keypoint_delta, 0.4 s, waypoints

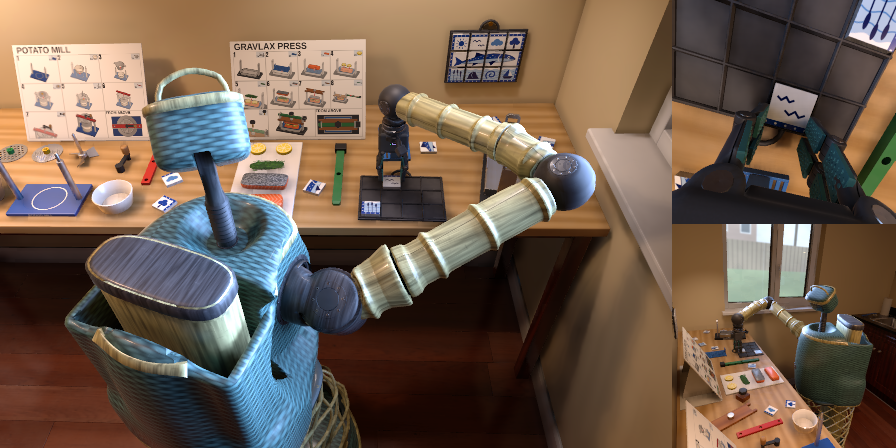R 123 964 1167, 0 100 0, -100 0 8, 49. Base. Camera 997, -3 71 70, 100 4 0

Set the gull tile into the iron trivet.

R500500500512501499486501501
